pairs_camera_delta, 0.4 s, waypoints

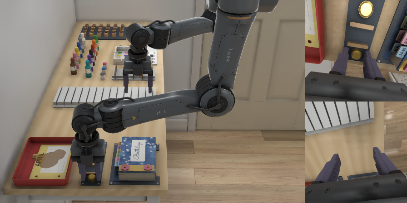R -52 -47 1472, -1 85 53, 100 1 0, 75. L -188 225 1228, 0 85 53, 100 0 0, 36. Base. Camera 872, 1 -84 -54

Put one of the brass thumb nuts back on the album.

L: position x=+0 y=+4 z=+2 rotation rx=+0.0 ry=+0.0 rz=+0.1 grip=-36 | base forward=+0 left=+0 turn_left=+0.0
